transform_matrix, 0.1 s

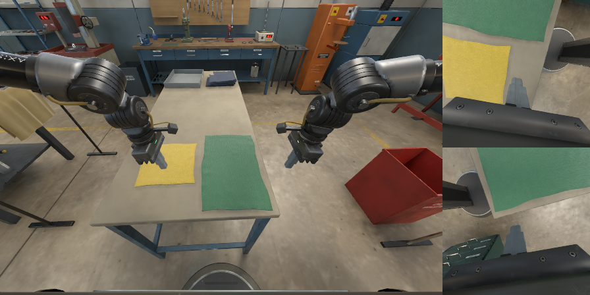R 453 -235 1001, 0 14 -99, 100 0 0, 0. L 450 201 1001, 0 -14 -99, -100 0 0, 0. Base. Head 0 45. Camera 132 0 1404, 71 0 -71, 0 -100 0
right matrix: 0.000 1.000 0.002 0.453 0.990 0.000 0.138 -0.235 0.138 0.002 -0.990 1.001; gripper: 0.000
left matrix: 0.001 -1.000 -0.001 0.450 -0.990 -0.001 -0.142 0.201 0.142 0.001 -0.990 1.001; gripper: 0.000
base: 0.000 0.000 0.000
head: -0.001 0.785

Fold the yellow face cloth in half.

right matrix: 0.000 1.000 0.003 0.452 0.990 0.000 0.139 -0.236 0.139 0.003 -0.990 1.001
left matrix: 0.001 -1.000 0.000 0.449 -0.990 -0.001 -0.141 0.200 0.141 0.000 -0.990 1.002
base: 0.000 0.000 0.086
